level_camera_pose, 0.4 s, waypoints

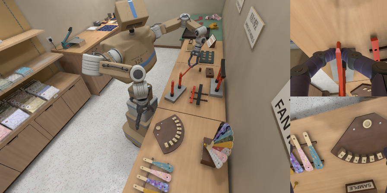R -62 634 467, 0 100 0, 61 0 79, 126, tips 0 -74 146, 0 74 147. L 373 725 1120, -27 93 -24, 76 5 -65, 0, tips 0 9 145, 0 -8 146. Base. Camera 885, -7 70 72, 100 10 0
R484659367500600500561500579126t500500500i500500500 L593681530473593476576505435000t500500500i500500500 B500500500

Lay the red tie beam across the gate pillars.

L592681528t500475485i500539471
